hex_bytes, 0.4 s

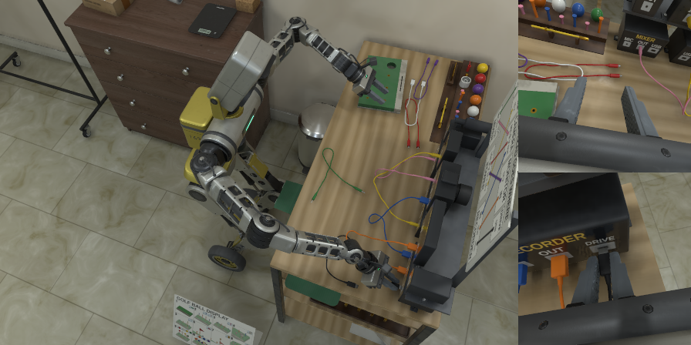R 333 1425 451, 69 67 -29, -39 0 -92, 15. L 377 1286 1136, 76 57 -32, -39 0 -92, 45. Base. Camera 2292, -6 84 53, 100 7 0

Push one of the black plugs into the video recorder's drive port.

86F7FF876800800800FF480080080080080080097C800800800
